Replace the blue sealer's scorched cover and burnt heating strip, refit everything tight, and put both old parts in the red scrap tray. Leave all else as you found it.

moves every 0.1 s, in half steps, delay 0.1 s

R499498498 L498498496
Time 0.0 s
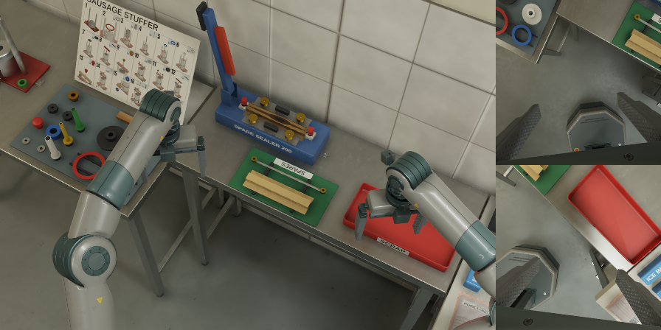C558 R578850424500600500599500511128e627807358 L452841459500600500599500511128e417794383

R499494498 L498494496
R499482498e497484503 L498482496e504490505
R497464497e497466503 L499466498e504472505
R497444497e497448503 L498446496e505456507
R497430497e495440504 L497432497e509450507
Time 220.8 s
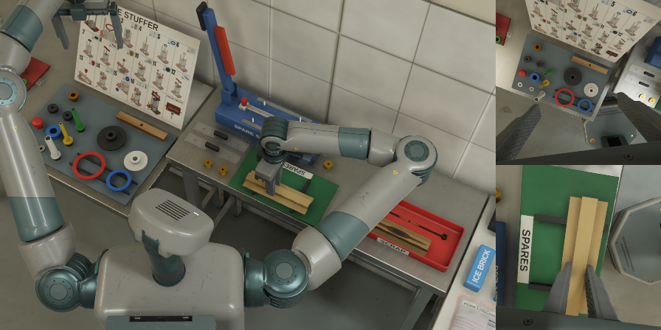C558 R513900483500600500452500412022e595832462 L398815541500600500600500501128e366769465

R499460513e498472501
R499440533e492464506
R500426565
R500422596
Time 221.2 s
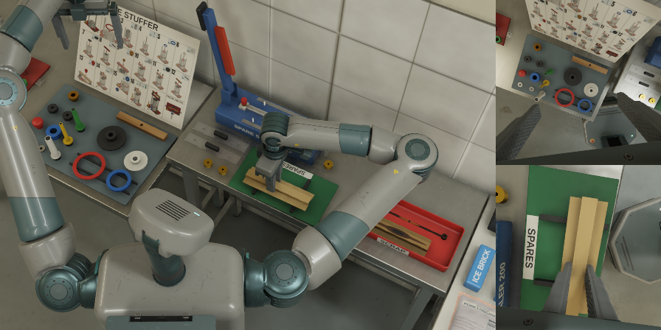C558 R514894486500600500452500412022e594827462 L398815541500600500600500501128e366769465

R501428619
R499436631502502499500
R500446639e447476544
R499456642
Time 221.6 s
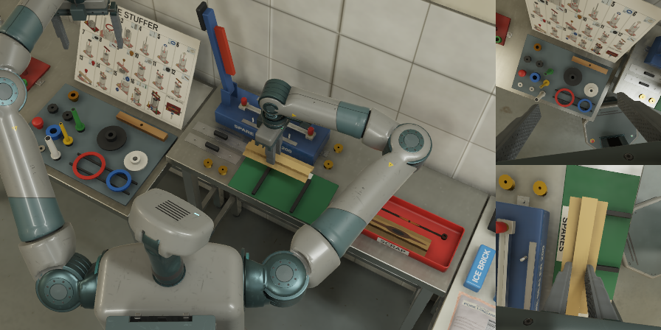C558 R514883505500600499451499413022e588823468 L398815542500600500600500501128e367769465

R500468643
R500480639
R500498617
R500514591
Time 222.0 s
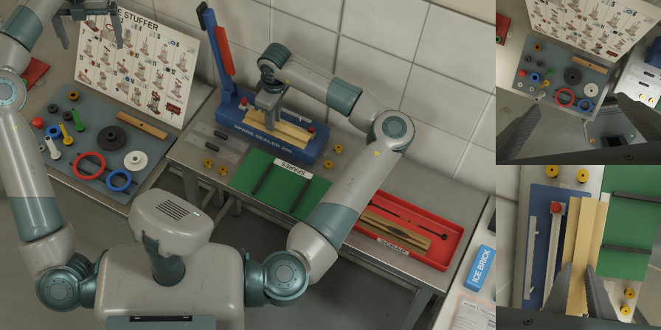C558 R514878528500600499451499413022e577821476 L398815542500600500600500501128e366769465

R499518555
R500512526
hold
hold
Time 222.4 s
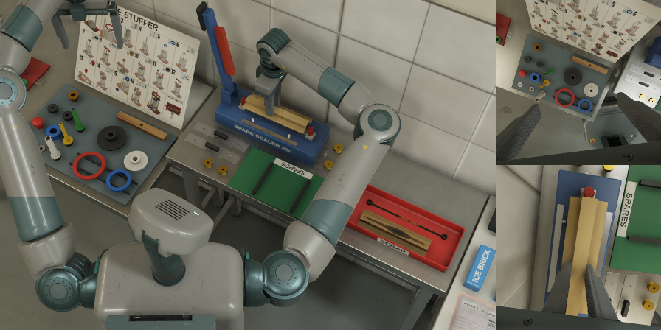C558 R514880538500600500451500413022e574823478 L398815542500600500600500501128e366769465

hold
hold
R499514498500502500500
R499528498
R499534498
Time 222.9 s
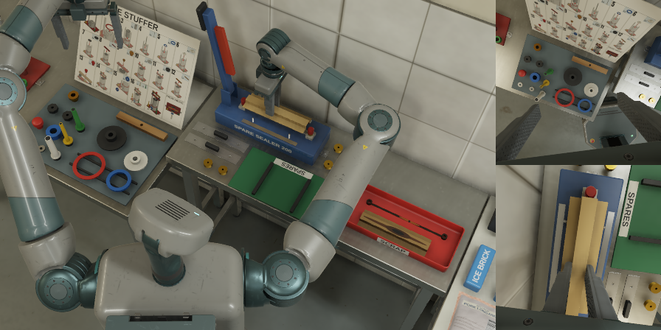C558 R514881538500600500451500413022e574824479 L398815541500600500600500501128e366769465

R499530498
R499522498
R499514498
R499512498
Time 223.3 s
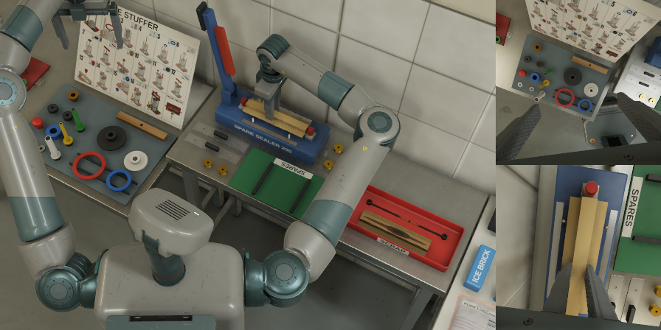C558 R514886538500600500450500413022e575826479 L398815542500600500600500501128e366769465

R499512498
R501510497
hold
hold
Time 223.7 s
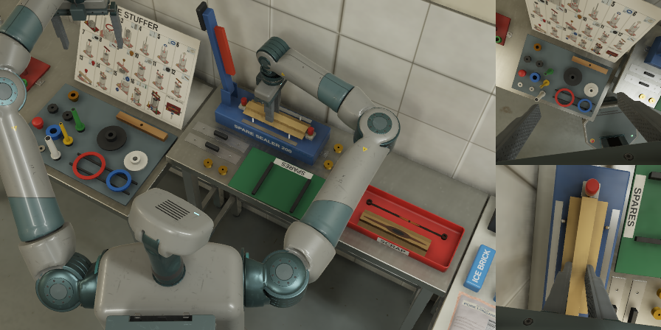C558 R514888538500600500450500413022e575827479 L398815542500600500600500501128e366769465

hold
hold
R499504498
R499508498
R499510498
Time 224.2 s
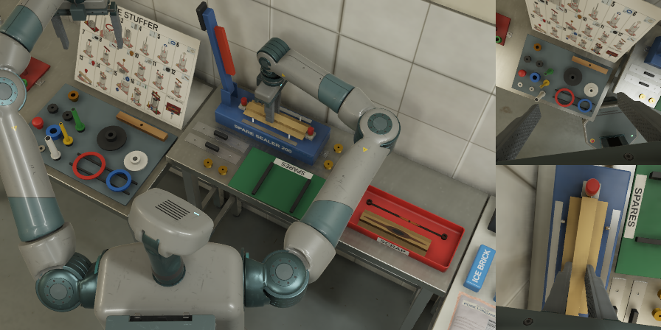C558 R514889538500600500450500413022e575828479 L398815541500600500600500501128e366769465

R499506498500500500511
hold
R499500498
hold
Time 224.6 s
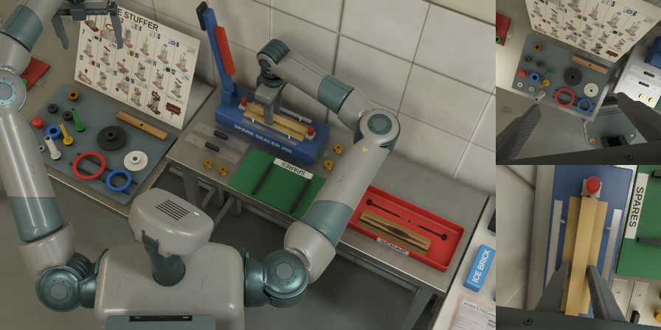C558 R514890538500600500450500413033e575828479 L398815541500600500600500501128e366769465

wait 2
R499494498
R498488496
R499480498
R500474496
R510464483e508480492
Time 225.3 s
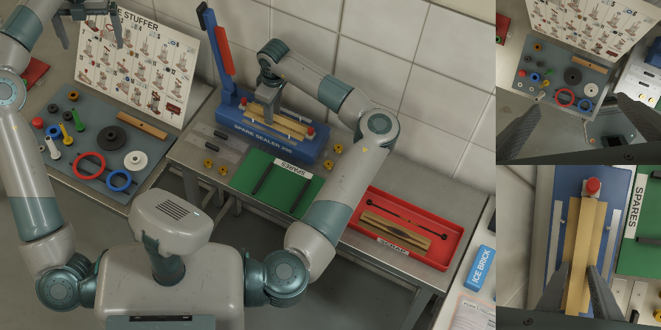C558 R514889538500600500450500413033e575827479 L398815542500600500600500501128e366769465

R519454464e526474478
R519446442
R506446428500500500489
R465456434
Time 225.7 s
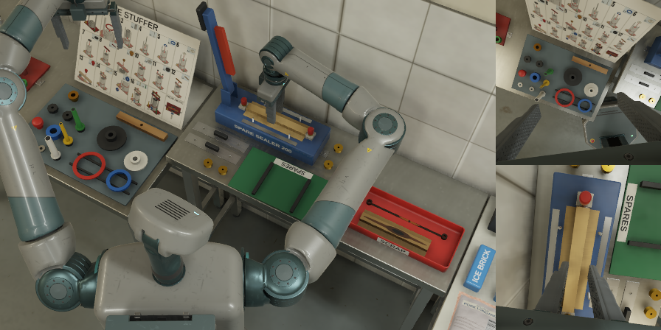C558 R516882532500600500450500413033e580823474 L398815542500600500600500501128e366769465

R426470453
R390490477
R373504498
R367520513
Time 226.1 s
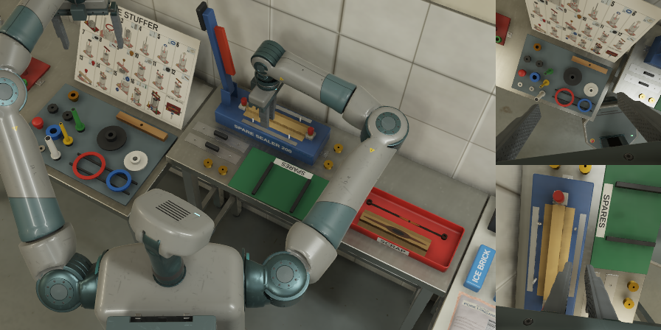C558 R505878525500600500450500413022e573820479 L398815541500600500600500501128e367769465

R370532523e392508559
R378548526
R392560527
R418566522
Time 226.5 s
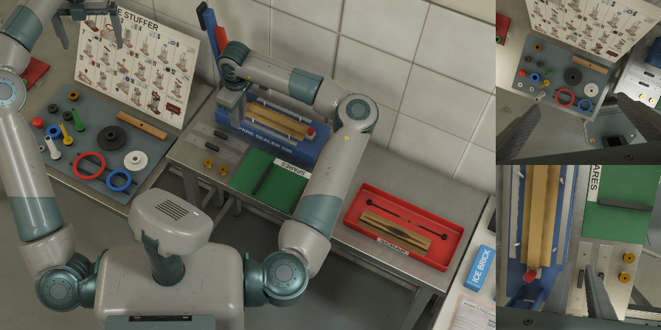C558 R484883529501600499450500413022e556822488 L398815542500600500600500501128e366769465

R447564514
R475546507
hold
R497508499
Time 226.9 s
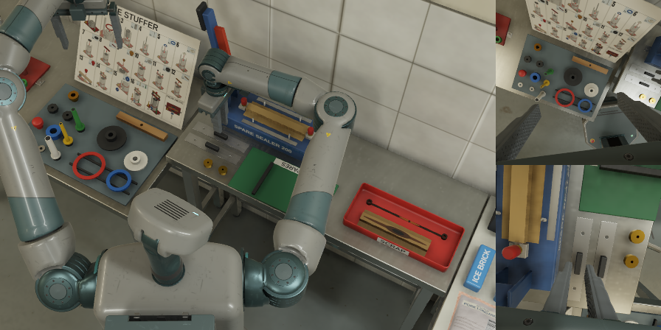C558 R475893531500600499450500413022e550827491 L398815542500600500600500501128e366769465

hold
hold
hold
R500518500
R500538500
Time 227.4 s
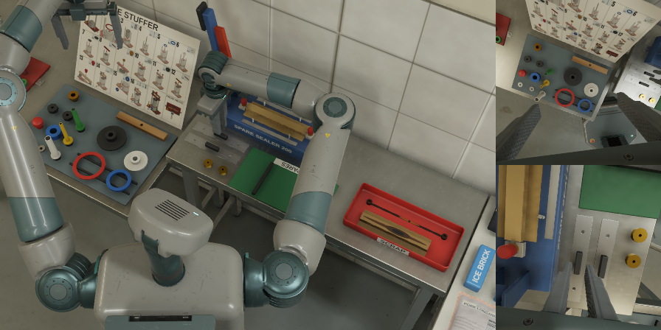C558 R475894532500600500450500413022e550828491 L398815541500600500600500501128e366769465

R501548497
R501544497
R501532497
R501522497
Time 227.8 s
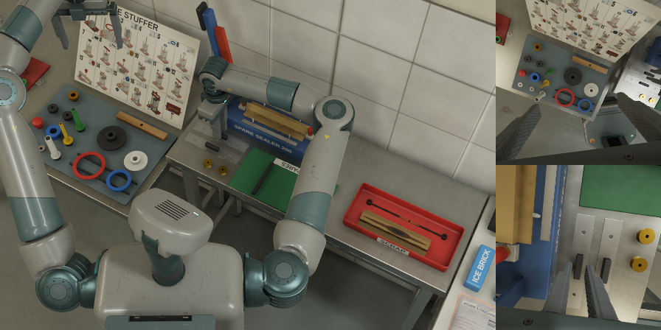C558 R475901532500600500450500413022e550832491 L398815542500600500600500501128e366769465

R499512498
hold
R500502500
hold
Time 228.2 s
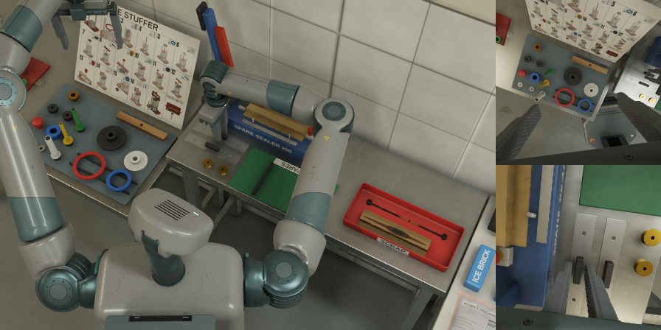C558 R475903532500600500450500413022e550833491 L398815541500600500600500501128e366769465

R501500497500500500478
R501498497
hold
hold
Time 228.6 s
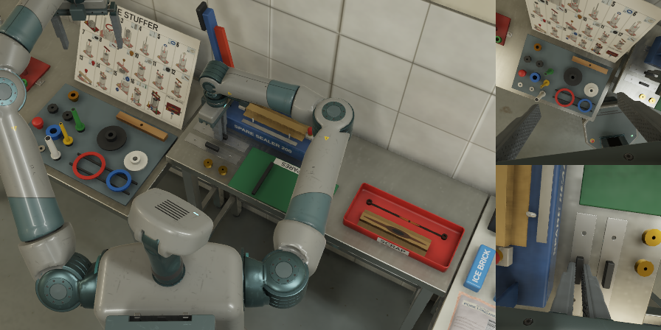C558 R475904532500600500450500413011e550833491 L398815542500600500600500501128e366769465

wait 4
R501496497
hold
hold
R501490497
R501480497
R506456498
R511432495
